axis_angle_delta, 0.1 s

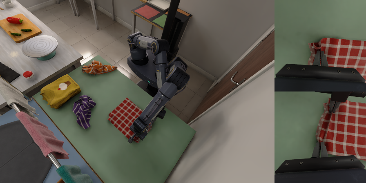R 424 301 823, 45 12 -89, 26 -97 0, 4. L 575 279 814, 5 0 -100, 0 -100 0, 2. Base. Camera 773 366 1747, -43 -29 -86, -65 75 7

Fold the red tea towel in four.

right position: 0.0 0.0 0.0; rotation: 0.29 0.67 0.68 0.1; gripper: 0.2
left position: -0.1 -0.2 -0.4; rotation: -0.46 0.88 -0.14 0.4; gripper: 0.1
base: 0.0 0.0 0.0
